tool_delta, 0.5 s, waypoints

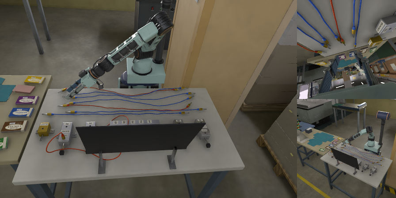R -380 775 844, -74 64 -17, 18 -5 -98, 58. Base. Camera 1809, 6 68 73, 100 -9 0

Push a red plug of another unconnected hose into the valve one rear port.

R521494521497490490500 B500500500
